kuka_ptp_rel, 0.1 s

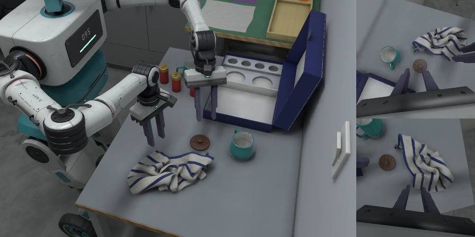R joints 98 31 -102 114 -91 82 106, 405 -106 89, 8 -4 -100, -40 -92 0, 38. L joints 93 22 -94 83 -86 70 0, 543 14 122, 14 -28 -95, -88 -48 1, 40. Torso joints 315. Base. Camera 717 -773 945, -23 65 -72, 95 32 -1

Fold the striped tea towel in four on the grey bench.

L: PTP_REL {A1 -0.98, A2 -4.75, A3 0.67, A4 -6.75, A5 0.85, A6 0.17, A7 -4.71}
